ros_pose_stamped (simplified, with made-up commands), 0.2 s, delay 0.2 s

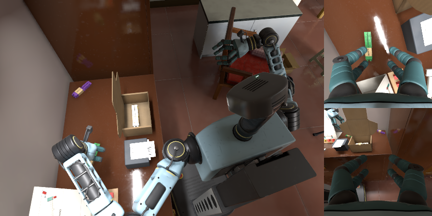R 443 -111 262, 22 89 -41, 97 -25 -2, 46, tips 19 -31 131, 19 31 131, -19 31 131, -19 -31 131. L 215 541 140, 25 -10 -96, -54 -84 -5, 46, tips 19 31 131, 19 -31 131, -19 -31 131, -19 31 131. Base. Camera -120 355 944, 48 -16 -86, -32 -95 0
right_pose: {position: {x: 0.4432, y: -0.1105, z: 0.2618}, orientation: {x: -0.665, y: -0.511, z: -0.425, w: 0.339}}
right_gripper: {position: 0.0461}
right_thumb: {thumb_x: 0.0186, thumb_y: -0.0310, thumb_z: 0.1309}
right_index: {index_x: 0.0186, index_y: 0.0313, index_z: 0.1308}
right_middle: {middle_x: -0.0186, middle_y: 0.0313, middle_z: 0.1308}
right_ring: {ring_x: -0.0186, ring_y: -0.0313, ring_z: 0.1308}
left_pose: {position: {x: 0.2149, y: 0.5406, z: 0.1401}, orientation: {x: 0.950, y: -0.283, z: 0.133, w: 0.013}}
left_gripper: {position: 0.0463}
left_thumb: {thumb_x: 0.0188, thumb_y: 0.0315, thumb_z: 0.1314}
left_index: {index_x: 0.0186, index_y: -0.0310, index_z: 0.1311}
left_middle: {middle_x: -0.0186, middle_y: -0.0311, middle_z: 0.1308}
left_ring: {ring_x: -0.0186, ring_y: 0.0313, ring_z: 0.1310}
base: {forward: 0.0000, left: 0.0000, turn_left: 0.000}

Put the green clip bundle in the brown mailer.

right_pose: {position: {x: 0.4435, y: -0.1100, z: 0.2617}, orientation: {x: -0.665, y: -0.511, z: -0.425, w: 0.339}}
right_gripper: {position: 0.0467}
right_thumb: {thumb_x: 0.0186, thumb_y: -0.0313, thumb_z: 0.1305}
right_index: {index_x: 0.0186, index_y: 0.0321, index_z: 0.1307}
right_middle: {middle_x: -0.0186, middle_y: 0.0321, middle_z: 0.1307}
right_ring: {ring_x: -0.0186, ring_y: -0.0321, ring_z: 0.1307}
left_pose: {position: {x: 0.2367, y: 0.5920, z: 0.0766}, orientation: {x: 0.944, y: -0.300, z: 0.137, w: 0.026}}
left_gripper: {position: 0.0464}
left_index: {index_x: 0.0186, index_y: -0.0319, index_z: 0.1311}
left_middle: {middle_x: -0.0186, middle_y: -0.0316, middle_z: 0.1308}
left_ring: {ring_x: -0.0186, ring_y: 0.0317, ring_z: 0.1310}
base: {forward: 0.0001, left: -0.0001, turn_left: 0.000}
